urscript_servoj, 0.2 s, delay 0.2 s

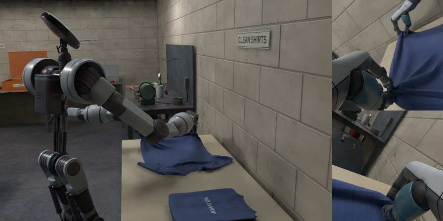R joints 45 28 -27 64 57 -38 -23, 897 -278 81, 31 14 -94, 87 37 33, 1, tips 22 48 151, 25 70 154, 7 69 154. L joints 46 37 -66 109 12 -55 52, 642 5 87, 23 -10 -97, -89 37 -25, 0, tips 24 -51 151, 34 -70 155, 6 -65 153. Torso joints 568. Base. Camera -1045 -1544 774, 77 60 -22, 61 -79 -3
servoj([0.7916, 0.4843, -0.4785, 1.1147, 0.9936, -0.6666, -0.4026]) # right
rq_move(253) # right
set_thumb([0.022, 0.048, 0.151]) # right
set_index([0.025, 0.070, 0.154]) # right
set_middle([0.007, 0.069, 0.154]) # right
servoj([0.8062, 0.6408, -1.1602, 1.9050, 0.2058, -0.9619, 0.9072]) # left
rq_move(255) # left
set_thumb([0.024, -0.051, 0.151]) # left
set_index([0.034, -0.070, 0.155]) # left
set_middle([0.006, -0.065, 0.153]) # left
set_torso([0.568])
set_base([0.000, 0.000, 0.0000])

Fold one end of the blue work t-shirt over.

servoj([0.7563, 0.5436, -0.4509, 1.2368, 0.9680, -0.7135, -0.3211]) # right
rq_move(255) # right
set_thumb([0.026, 0.077, 0.138]) # right
set_index([0.028, 0.047, 0.144]) # right
set_middle([0.007, 0.057, 0.148]) # right
servoj([0.8208, 0.6406, -1.1541, 1.9882, 0.2157, -1.0230, 0.8992]) # left
set_thumb([0.026, -0.079, 0.138]) # left
set_index([0.029, -0.047, 0.145]) # left
set_middle([0.006, -0.057, 0.149]) # left
set_base([0.000, 0.000, 0.0001])
